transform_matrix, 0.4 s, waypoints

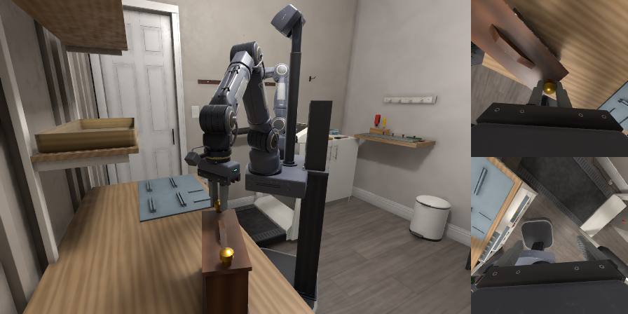R 388 -218 395, 0 0 -100, 0 -100 0, 110. L 68 634 204, 0 0 -100, 94 -33 0, 25. Base. Camera -165 1108 471, 35 -90 -25, -93 -36 0
right matrix: 1.000 -0.002 -0.001 0.388 -0.002 -1.000 0.000 -0.218 -0.001 0.000 -1.000 0.395; gripper: 0.110
left matrix: 0.328 0.945 0.002 0.068 0.945 -0.328 -0.001 0.634 -0.001 0.002 -1.000 0.204; gripper: 0.025
base: 0.000 0.000 0.000

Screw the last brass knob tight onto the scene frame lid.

right matrix: 1.000 -0.001 0.000 0.388 -0.001 -1.000 0.000 -0.218 0.000 0.000 -1.000 0.395
left matrix: 0.950 0.312 -0.001 0.069 0.312 -0.950 -0.003 0.634 -0.002 0.003 -1.000 0.205; gripper: 0.000
base: 0.000 0.000 -0.001
